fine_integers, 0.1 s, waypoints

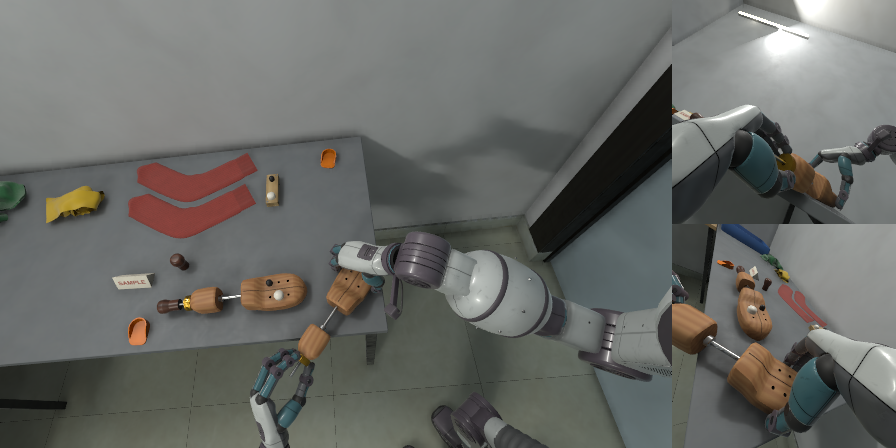R 509 -75 28, 7 2 -100, 96 25 7, 77, tips 22 7 153, 30 105 155, 6 104 155. L 449 154 28, 26 -97 0, -73 -19 -66, 26, tips 22 -34 153, 34 -81 154, 8 -80 155. Base. Camera 282 110 813, 41 -27 -87, -67 -74 -8
50895,-7505,2845,18895,24520,860,7687,2220,694,15344,3002,10482,15478,634,10359,15467,44881,15361,2834,10441,-16733,18780,2601,2183,-3423,15310,3428,-8079,15445,834,-8049,15482,0,0,0

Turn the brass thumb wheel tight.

50994,-7640,2579,18916,24519,743,6272,2308,3843,15064,2982,8575,15288,583,9082,15234,44978,15372,2884,6211,-20681,21910,1182,2182,-5072,14861,3230,-7230,15245,836,-7199,15164,9,47,-9
